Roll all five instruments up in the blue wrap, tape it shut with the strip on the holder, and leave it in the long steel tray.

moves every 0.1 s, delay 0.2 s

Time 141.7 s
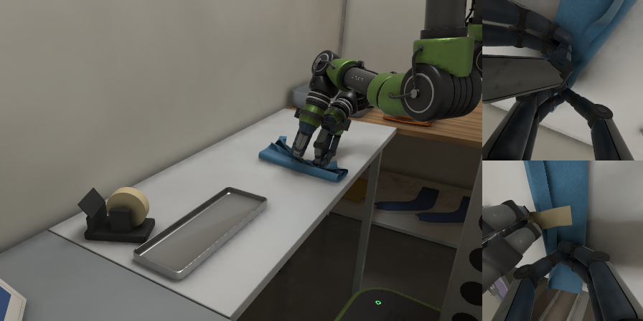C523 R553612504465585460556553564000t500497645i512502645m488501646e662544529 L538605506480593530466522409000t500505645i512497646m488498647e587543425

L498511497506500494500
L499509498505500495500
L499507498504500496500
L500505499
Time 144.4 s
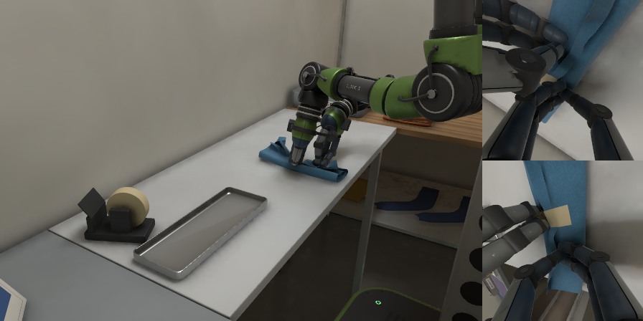C523 R553612504465585460556553564000t500497645i512502645m488501646e662544529 L537611504492591541470537412000t500504645i512496646m488497647e591543424

hold
hold
hold
hold
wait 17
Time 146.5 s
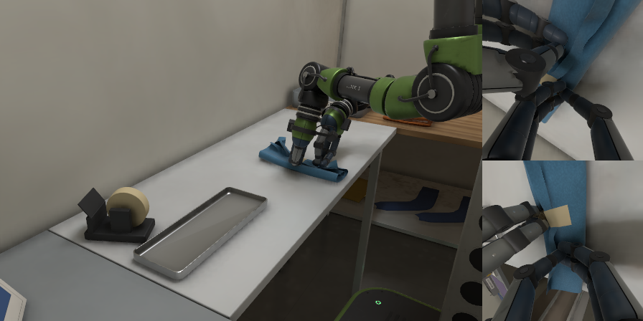C523 R553612504465585460556553564000t500497645i512502645m488501646e662544529 L537611504492591541470537412000t500504645i512496646m488497647e591543424

hold
hold
hold
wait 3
Lt500492496i500507497m500507496
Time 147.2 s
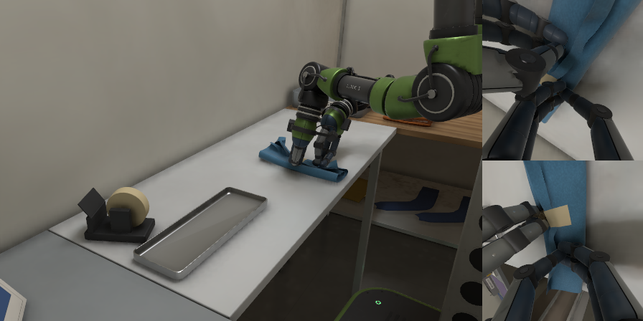C523 R553612504465585460556553564000t500497645i512502645m488501646e662544529 L537611504492591541470537412000t500504645i512496646m488497647e591543424

L500502498t500502499i500498499m500498498
Lt500511500i500489500m500489499
L500503497t500514501i500487501m500486500
L500503496t500516502i500486501m500485500
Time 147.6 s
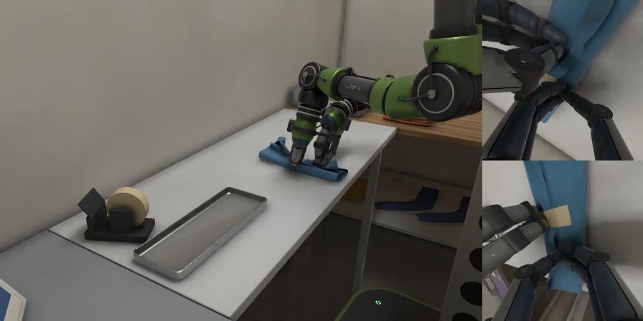C523 R553612504465585460556553564000t500497645i512502645m488501646e662544529 L537611504492591541470537412000t500504644i512495646m488496646e591543424

L500503495t500514502i500488501
L499502496t500506501i500491501m500497500
L499501496t500499500i500493501
L499501497
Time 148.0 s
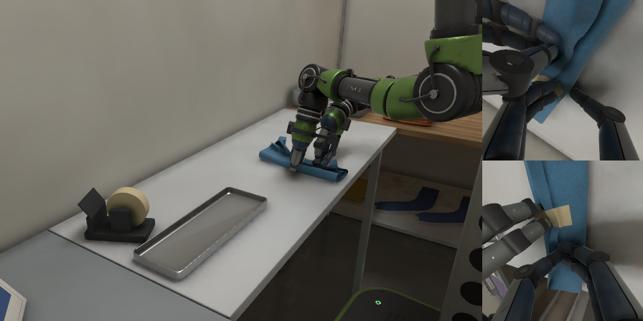C523 R553612504465585460556553564000t500497645i512502645m488501646e662544529 L536612503492591541470537412021t500521646i512483646m488482646e592542424

L499501497m500501500
Li500498501
Li500500501
Li500501501
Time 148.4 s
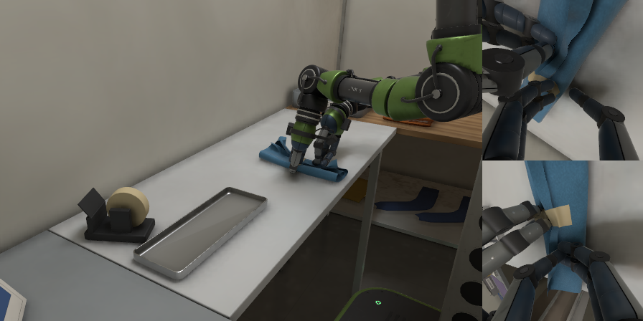C523 R553612504465585460556553564000t500497645i512502645m488501646e662544529 L536612501492591541470537412021t500518646i512479646m488482646e593542423

Li500502500
Li500503500
Li500503500
Li500504500
hold
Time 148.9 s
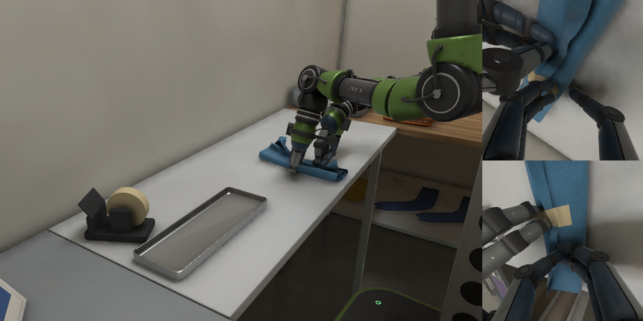C523 R553612504465585460556553564000t500497645i512502645m488501646e662544529 L536612501492591541470537412020t500518646i512480647m488482646e593542423

Li500504499
Li500505499
hold
Li500505499
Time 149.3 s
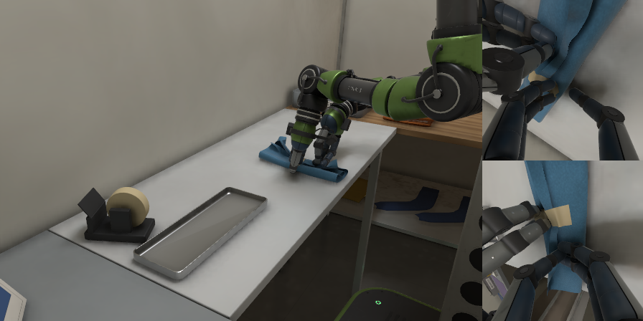C523 R553612504465585460556553564000t500497645i512502645m488501646e662544529 L536612501492591541470537412020t500518646i512481647m488483646e593542423

Li500505499
Li500505499
hold
Li500506498
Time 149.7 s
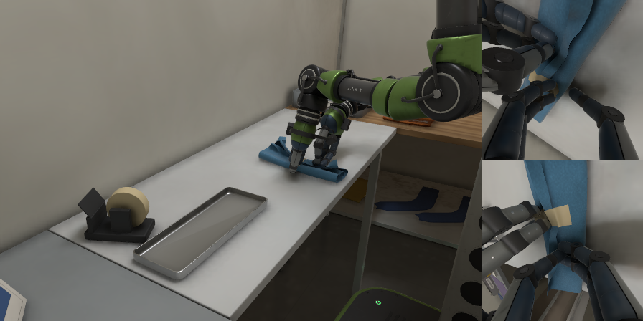C523 R553612504465585460556553564000t500497645i512502645m488501646e662544529 L536612501492591541470537412019t500518646i512481647m488483646e593542423

hold
hold
hold
Li500505499
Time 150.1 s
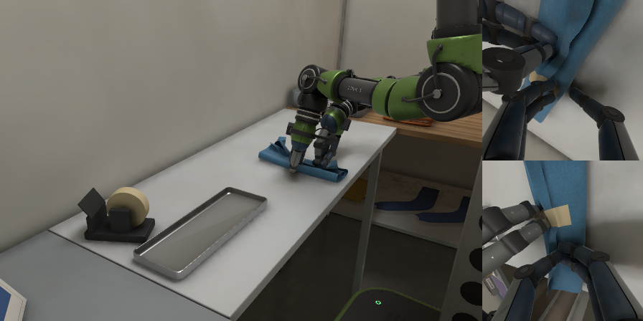C523 R553612504465585460556553564000t500497645i512502645m488501646e662544529 L536612502492591541470537412019t500518646i512483647m488483646e593542423

Li500505499
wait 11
Li500504500
hold
hold
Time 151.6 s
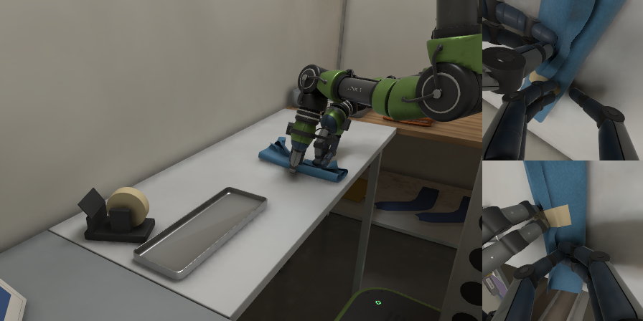C523 R553612504465585460556553564000t500497645i512502645m488501646e662544529 L536612502492591541470537412018t500518646i512483646m488483646e593542423

hold
hold
Li500503499
hold
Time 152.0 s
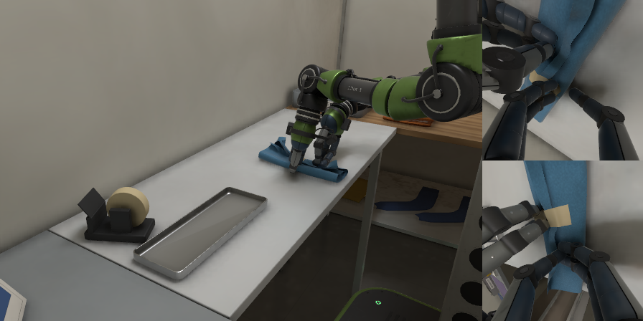C523 R553612504465585460556553564000t500497645i512502645m488501646e662544529 L536612501492591541470537412018t500518646i512484646m488483646e593542423

hold
hold
hold
hold
Li500502499
hold
hold
hold
hold
Li500502500
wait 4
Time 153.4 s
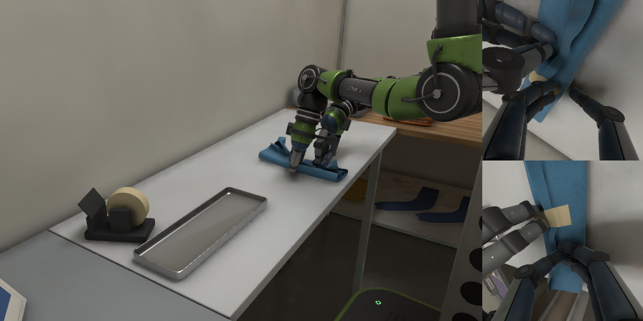C523 R553612504465585460556553564000t500497645i512502645m488501646e662544529 L536612501492591541470537412018t500518646i512483646m488483646e593542423

hold
hold
hold
hold
hold
hold
hold
hold
Li500502500
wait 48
L501495500t500503500i500499500m500497500
L501490500499501500500
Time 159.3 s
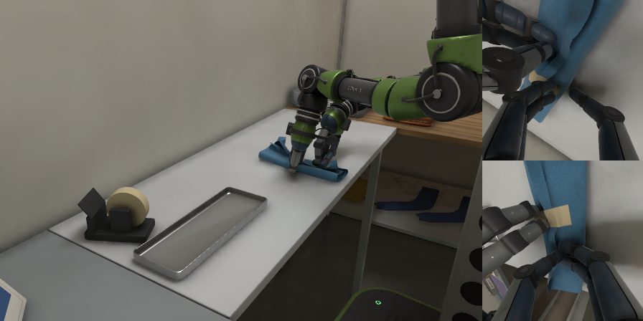C523 R553612504465585460556553564000t500497645i512502645m488501646e662544529 L536612501492591541470537412018t500518646i512483647m488483646e593542423

L502486505495506500500i500498500m500498500
L504486509490513499500i500497500
L506489514484521498500
L507492516480526497500
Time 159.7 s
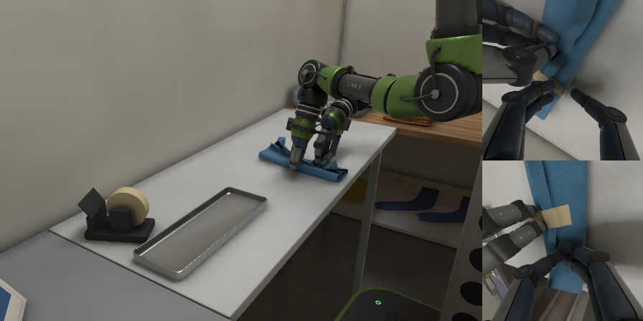C523 R553612504465585460556553564000t500497645i512502645m488501646e662544529 L536608503495593537464533412023t500521646i512482647m488480646e591543425

L508494517479527497500
L508494516481523498500
L506495511488515499500
hold
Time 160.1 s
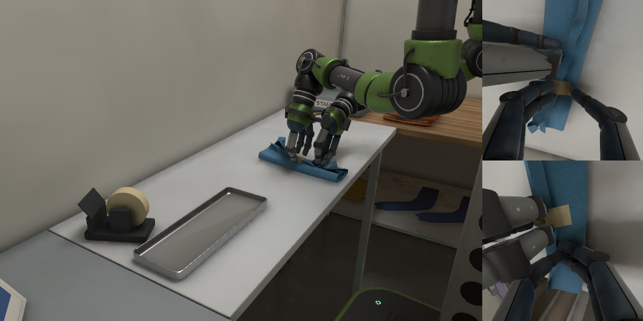C523 R553612504465585460556553564000t500497645i512502645m488501646e662544529 L539606508505599513439514422024t500521646i512480647m488480646e583545436

hold
hold
L500500499500500500500
hold
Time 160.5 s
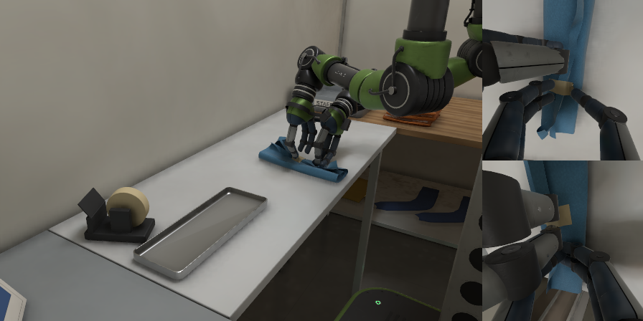C523 R553612504465585460556553564000t500497645i512502645m488501646e662544529 L540605509506599508435510425024t500521646i512480647m488480646e582545439

hold
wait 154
L497501500t500504500i500496500m500496500
L493503500t500511500i500489500m500489500
L490505501499500501500
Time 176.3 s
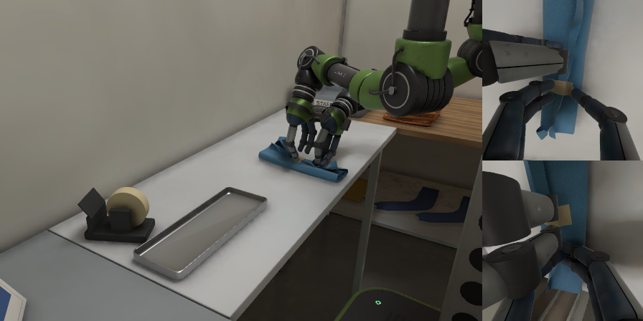C523 R553612504465585460556553564000t500497645i512502645m488501646e662544529 L540606509507599508435510425024t500521646i512480647m488480646e582545439

L490507501
L493509501498500501500
L496510500
L499511500499500501500
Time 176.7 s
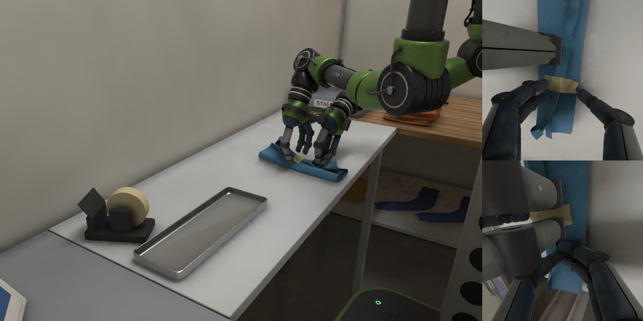C523 R553612504465585460556553564000t500497645i512502645m488501646e662544529 L536608509506600507434509425045t500532646i512470647m488470646e581545441

L501511500
L501508500
L501503500
L499497498
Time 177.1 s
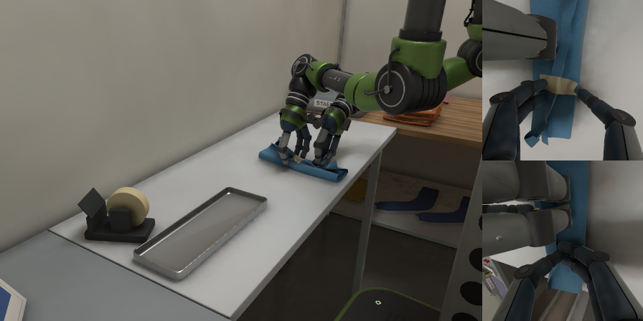C523 R553612504465585460556553564000t500497645i512502645m488501646e662544529 L536611510505600506434508425046t500532646i512469647m488469646e580545442

L498493496
L496492494
L494493492
L492496490
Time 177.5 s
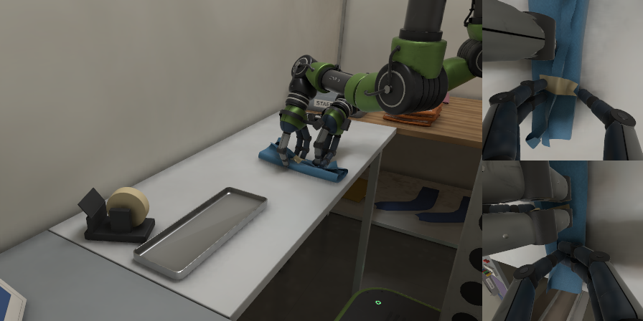C523 R553612504465585460556553564000t500497645i512502645m488501646e662544529 L536611509505600506434508425046t500532646i512469647m488469646e580545442

L492499489
L492502490
L492504490
L492505491
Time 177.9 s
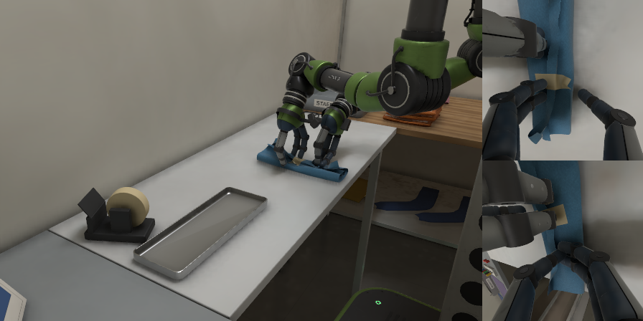C523 R553612504465585460556553564000t500497645i512502645m488501646e662544529 L533609506505600506434508425046t500532646i512469647m488469647e581545440

L492505490
L493505491499500501500
L494506492i500502500
L496505495
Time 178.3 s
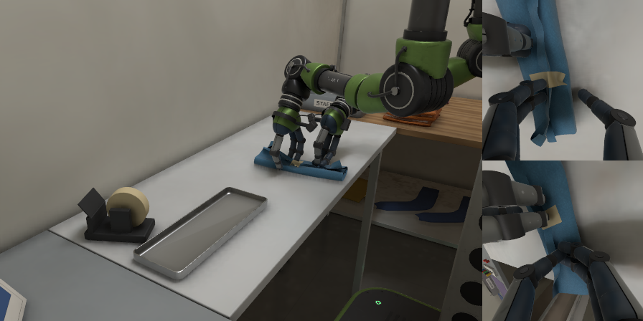C523 R553612504465585460556553564000t500497645i512502645m488501646e662544529 L530611503505600506434508425047t500532646i512468647m488468647e582545439

Li500505500m500502501
hold
L499503498i500507499m500504500
L500498498i500508499
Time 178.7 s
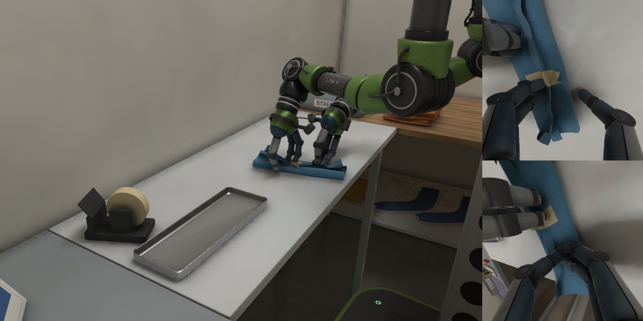C523 R553612504465585460556553564000t500497645i512502645m488501646e662544529 L529612501505600506434508425049t500532646i512465647m488467647e582545439

L500491498
L500485499i500508500
L500483500i500506500m500501500
L501488500i500503500m500499500
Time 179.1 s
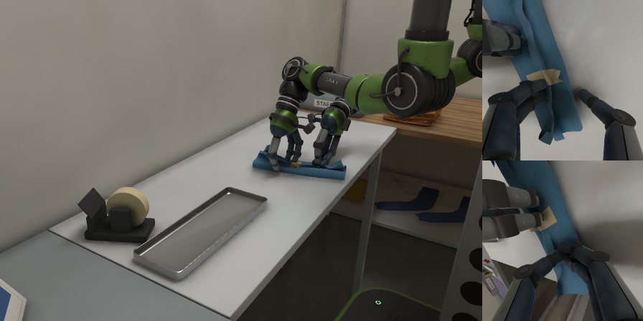C523 R553612504465585460556553564000t500497645i512502645m488501646e662544529 L528610501505600505434507425045t500532646i512470646m488470647e583545438

L501493500500500500500i500498500
Li500496500
Li500496500
L500500499i500497500
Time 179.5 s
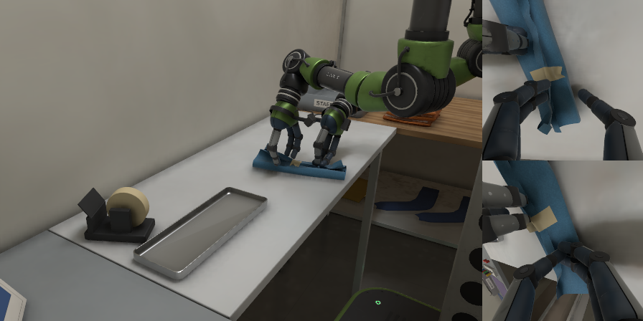C523 R553612504465585460556553564000t500497645i512502645m488501646e662544529 L528606501505600505434507425043t500532646i512473646m488470647e583545438

hold
L500500494
L500500490
L500503487
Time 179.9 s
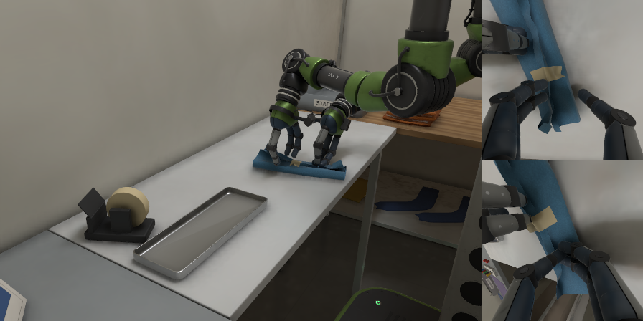C523 R553612504465585460556553564000t500497645i512502645m488501646e662544529 L528606501505600505434507425046t500532646i512469646m488470647e583545438

L499506488
L500509491
L500512493
L500513496
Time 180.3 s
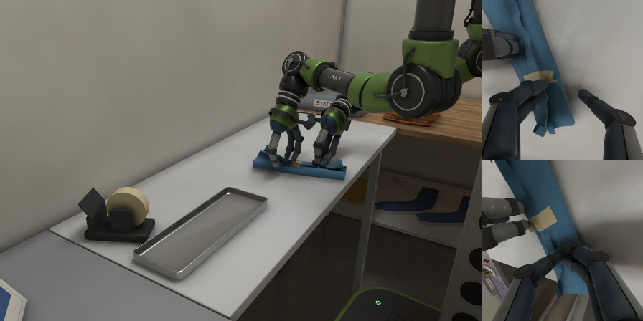C523 R553612504465585460556553564000t500497645i512502645m488501646e662544529 L528607497505600505434507425046t500532646i512469646m488469647e584545436

L500512497
L500508499
L500504499
hold
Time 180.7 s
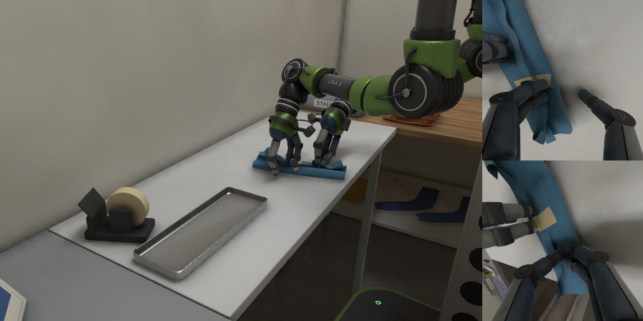C523 R553612504465585460556553564000t500497645i512502645m488501646e662544529 L528612496505600505434507425046t500532646i512469646m488469646e585545435

L500502499
L500496500
L500489500m500500501
L500483500
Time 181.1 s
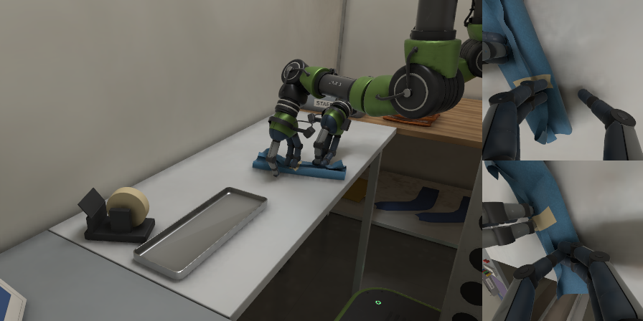C523 R553612504465585460556553564000t500497645i512502645m488501646e662544529 L528612496505600506434508425046t500532646i512469646m488469646e585545435

L501481499
L501486499
Lm500500499
hold
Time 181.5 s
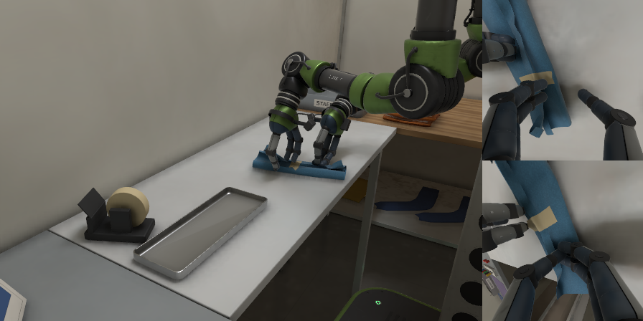C523 R553612504465585460556553564000t500497645i512502645m488501646e662544529 L528606496505600505434507425046t500532646i512469646m488469647e585545435

hold
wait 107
R502496500 L501494500
R502492501 L501489500
R503487501 L501489500
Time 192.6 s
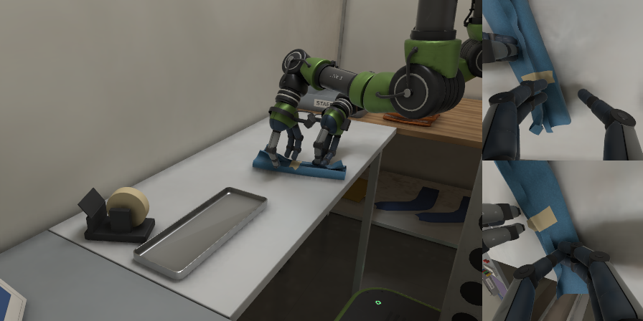C523 R553612504465585460556553564000t500497645i512502645m488501646e662544529 L528606496505600505434507425046t500532646i512469646m488469646e585545435

R503485502 L499493499502500502500
R506481504 L493493498513500510500
R509478506501499500500t500509496 L486489499524500518500t500504500i500496500m500496500
R517476499509494496500t500497499i500505500m500504499 L480486509524497518500t500511500i500489500m500489500
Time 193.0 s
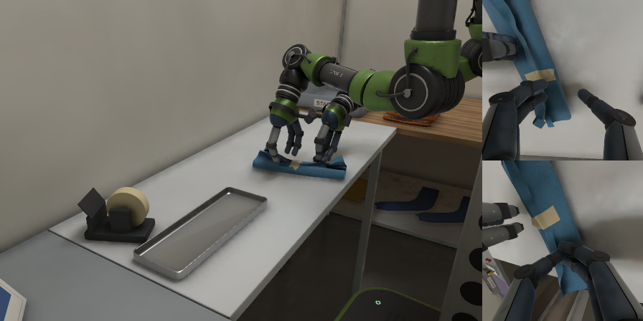C523 R553608505465585460556553564000t500497644i512502646m488502646e664544528 L527602496504600506434507425046t500532646i512469646m488469646e585545435

R524477491518489492500t500476502i500518502m500521502 L477486521519492512500
R527481483528483488500t500463502i500533502m500534501 L481491524515477503500
R522486480533481488500i500529501m500529501 L488496518515462495500
R512491477532482490500t500478499i500525499m500525499 L494499510517452491500
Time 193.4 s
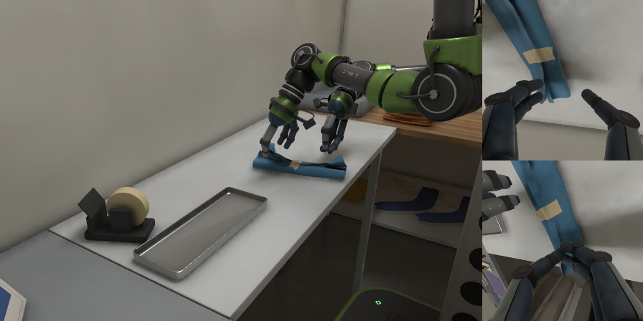C523 R560600504473591469552540575008t500486645i512511646m488511647e669543530 L520598500485594532437515424064t500541646i512460647m488460646e591544429

R504495476527486493500 L496499505518449489500
R500497481517491496500 L498499504519448489500
L499498504520449488500
L500499504521450487500
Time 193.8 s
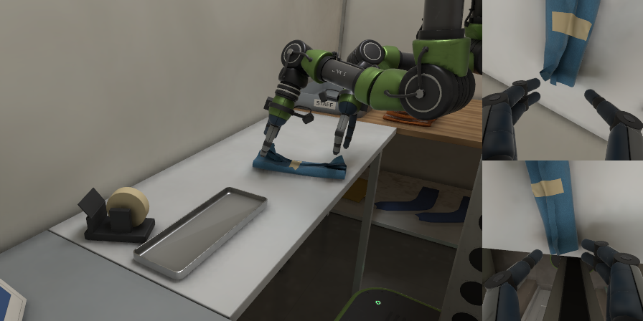C523 R564597498487599498539507592063t500459646i512538647m488539647e663544534 L517597505475589538481534408067t500543646i512458646m488458646e588544432

L500498505521450486500
L500499505519450484500
L499499505517451482500
L499499505515451479500
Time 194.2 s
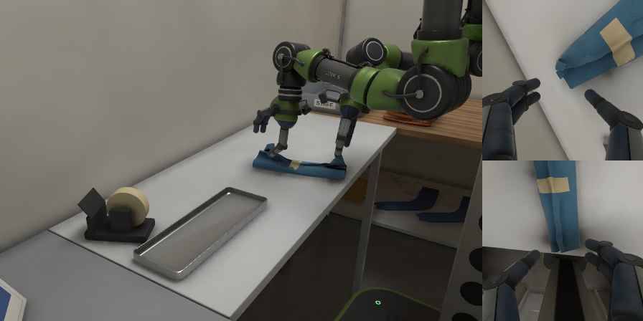C523 R564597495488599505536500593068t500457645i512542646m488542647e660544534 L516597506463584541542554427068t500543646i512458646m488458646e588544434

L499498506513451478500
L500499506512450477500
L501499506512450477500
L501499506512450478500
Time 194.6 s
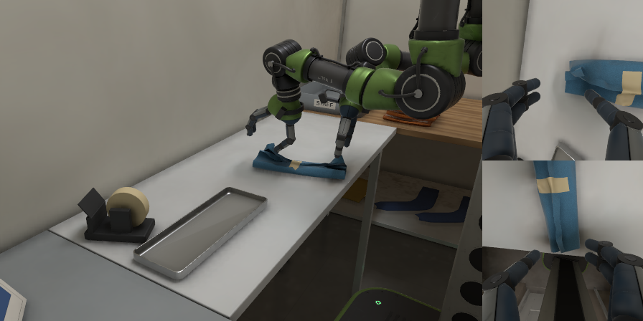C523 R564597495488599504536500593068t500457645i512542646m488542647e660544534 L516597508460586533585548477068t500543646i512458646m488458646e587545436

L501499506512449479500
L501499506512449480500
L502499506510449481500
L502499506503456480500
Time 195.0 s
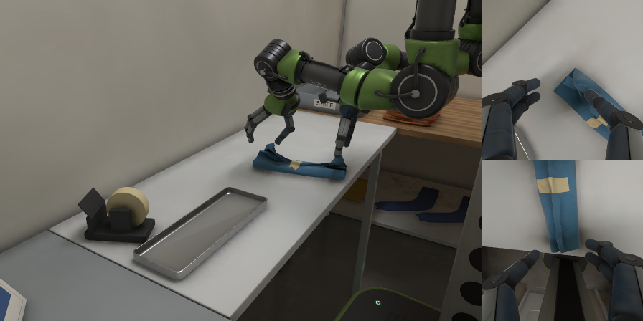C523 R564597495488599504536500593068t500457645i512542646m488542647e660544534 L516597511468592522587519546068t500543646i512458646m488458646e587545438

L501499507496464479500
L499499507491470477500
L499499506489474478500
L499499504492482484500
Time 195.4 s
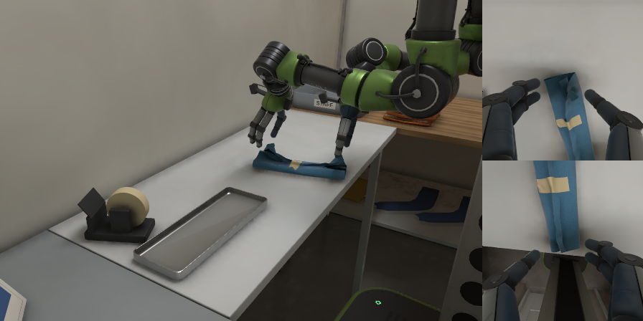C523 R564597495488599504536500593068t500457645i512542646m488542647e660544534 L516597512481597513558501582068t500543646i512458646m488458646e585545439

hold
L502499499499497498500
hold
hold
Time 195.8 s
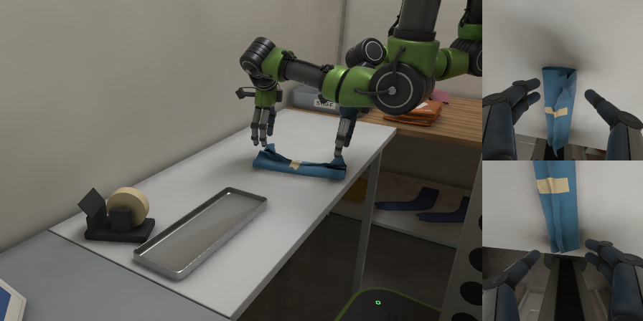C523 R564597496489599504536500593068t500457645i512542646m488542647e660544534 L516597514500600500536500593068t500543646i512458646m488458646e578545445

R502508501t500497500i500503500m500503500 L500508498t500503500i500497500m500497500
R502517502500499500500 L499516497500499500500
R502523502500498500500t500497500 L499523496500498500500
R502525501500497500500 L499524496
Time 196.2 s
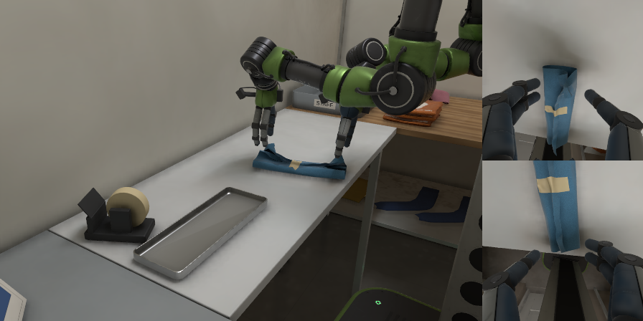C523 R564597495488599504536500593068t500457645i512542646m488542647e660544534 L516597514500600500535500594068t500543646i512458646m488458646e578545444

R501525501 L500525497500498501500
R501525500500498500500 L501524498500498501500
R501523500500498500500 L501523499500498500500
R501519500 L501520499
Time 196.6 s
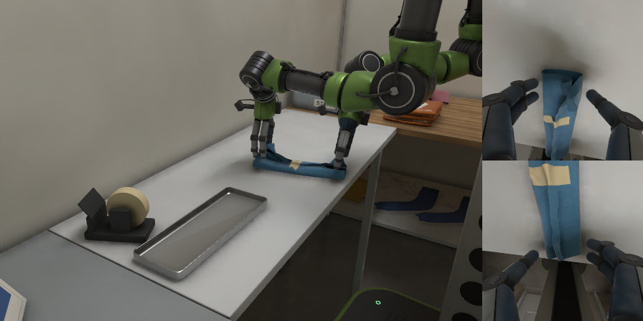C523 R565607496489599504533500594073t500454645i512544646m488545647e659544534 L516607512500600500533500594073t500546646i512456646m488456646e578545444

R501512500 L500513500
hold
hold
Rt500504500i500496500m500496500 Lt500496500i500505500m500505500
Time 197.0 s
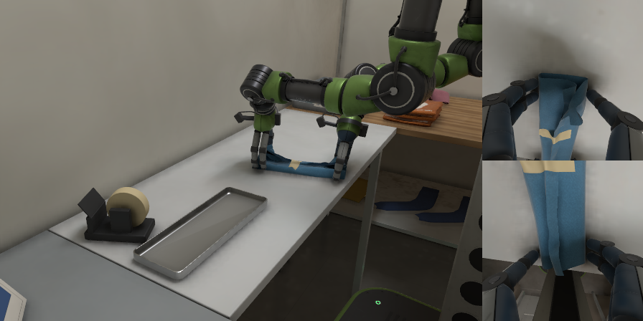C523 R565613496489599504531500595073t500454645i512544646m488545647e659544534 L516613512500600500532500595073t500546646i512456646m488455646e578545444

Rt500505500i500495500m500495500 Lt500495500
Rt500505500i500495500 Li500505500m500505500
Rt500505500i500495500m500495500 Lt500495500i500505500m500505500
Rt500505500i500495500m500495500 Lt500495500i500505500m500505500
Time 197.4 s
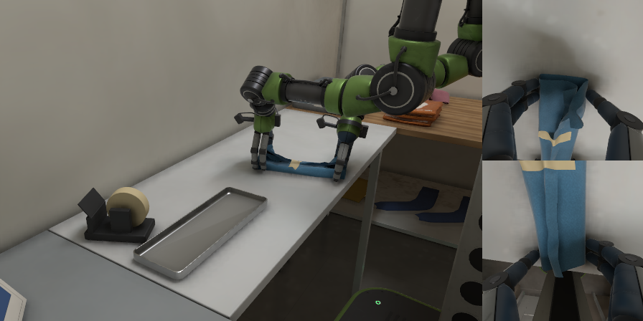C523 R565614496489599504531500595069t500457645i512542646m488542647e659544534 L516614512500600500532500595068t500543646i512458646m488458646e578545444

Rt500505500i500495500m500495500 Lt500495500i500505500m500505500
Rt500505500i500495500m500495500 Lt500495500i500505500m500505500
Rt500505500i500495500m500495500 Lt500495500i500505500m500505500
Rt500505500i500495500m500495500 Lt500495500i500505500m500505500
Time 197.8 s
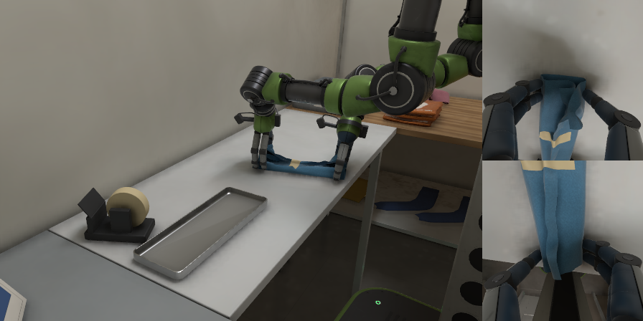C523 R565614496489599504532500595057t500462645i512537646m488536647e659544534 L515613512500600500532500595058t500538646i512463646m488463646e578545444

Rt500505500i500495500m500495500 Lt500495500i500505500m500505500
Rt500505500i500495500m500495500 Lt500495500i500505500m500505500
Rt500505500i500495500m500495500 Lt500495500i500505500m500505500
Rt500505500i500495500m500494500 Lt500494500i500505500m500505500
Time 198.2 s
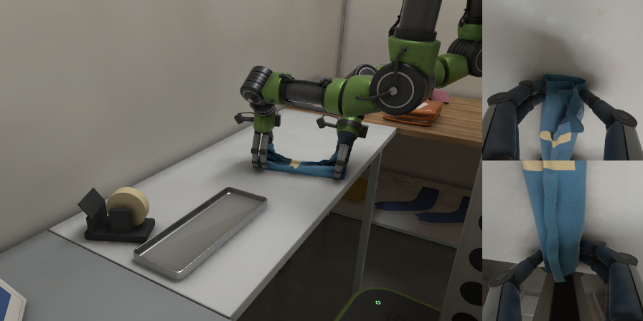C523 R565614496489599504531500595047t500468646i512532647m488531647e659544534 L515614512500600500532500595048t500533646i512468647m488468647e578545444

R501500499t500505500i500495500m500494500 Lt500494500i500505500m500505500
Rt500505500i500495500m500494500 Lt500494500i500505500m500505500
Rt500506500i500495500m500494500 Lt500494500i500505500m500505500
Rt500506500i500495500m500494500 Lt500494500i500505500m500505500
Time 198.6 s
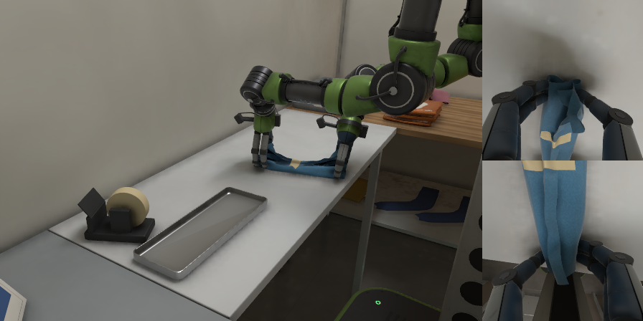C523 R565614496489599504531500595038t500472646i512528647m488526647e659544534 L515613512500600500532500595039t500528646i512472647m488471647e578545444

Rt500506500i500494500m500494500 Lt500494500i500505500m500505500
Rt500506500i500494500m500494500 Lt500493500i500505500m500506500
Rt500507499i500494499m500493499 Lt500493499i500505500m500506500
Rt500507499i500493499m500494499 Lt500493499i500505500m500506499
